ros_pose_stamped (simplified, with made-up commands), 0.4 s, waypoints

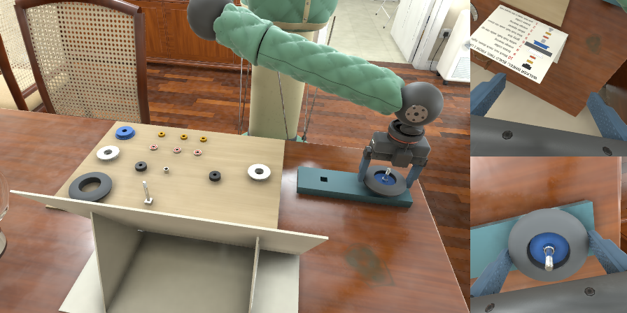R 832 204 48, 0 0 -100, 10 99 0, 100. L 934 76 512, 30 -33 -90, 5 94 -33, 110. Camera 1414 -126 578, -77 -5 -64, -7 100 1
right_pose: {position: {x: 0.8323, y: 0.2042, z: 0.0485}, orientation: {x: -0.052, y: -0.999, z: 0.000, w: 0.002}}
right_gripper: {position: 0.1000}
left_pose: {position: {x: 0.9342, y: 0.0764, z: 0.5122}, orientation: {x: 0.000, y: 0.974, z: -0.169, w: 0.153}}
left_gripper: {position: 0.1100}

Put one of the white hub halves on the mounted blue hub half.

right_pose: {position: {x: 0.8319, y: 0.2045, z: 0.0609}, orientation: {x: -0.052, y: -0.999, z: 0.000, w: 0.001}}
right_gripper: {position: 0.1100}
left_pose: {position: {x: 0.9344, y: 0.0766, z: 0.5120}, orientation: {x: 0.000, y: 0.974, z: -0.169, w: 0.153}}
